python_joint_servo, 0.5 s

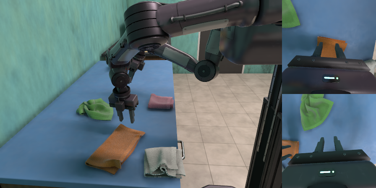R joints 11 -8 27 106 -67 -94 46, 516 -289 914, 38 -4 -93, -12 -99 -1, 32. L joints 82 3 -115 67 -55 8 53, 493 -47 824, -4 -17 -98, -97 24 0, 42. Torso joints 783. Base. Camera 324 715 1285, 12 -91 -41, -99 -12 -4
right.servo_j([0.195, -0.135, 0.470, 1.853, -1.177, -1.643, 0.803])
right.gripper.move(0.032)
left.servo_j([1.424, 0.055, -2.001, 1.170, -0.966, 0.135, 0.920])
left.gripper.move(0.042)
torso.move(0.783)
base.move(0.000, 0.000, 0.000)

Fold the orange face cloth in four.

right.servo_j([0.197, -0.137, 0.469, 1.853, -1.176, -1.647, 0.802])
left.servo_j([1.415, 0.064, -2.008, 1.182, -0.956, 0.126, 0.908])
